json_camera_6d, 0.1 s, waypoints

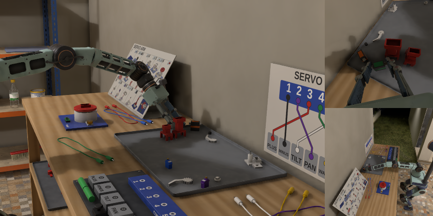R 62 65 1731, 59 79 -16, -50 20 -84, 50. Base. Camera 540, 1 -97 -25
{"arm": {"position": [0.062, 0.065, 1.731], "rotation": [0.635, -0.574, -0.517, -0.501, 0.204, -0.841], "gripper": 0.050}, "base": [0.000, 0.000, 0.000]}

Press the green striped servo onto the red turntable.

{"arm": {"position": [0.062, 0.065, 1.731], "rotation": [0.638, -0.575, -0.511, -0.492, 0.206, -0.846], "gripper": 0.040}, "base": [0.000, 0.000, 0.000]}
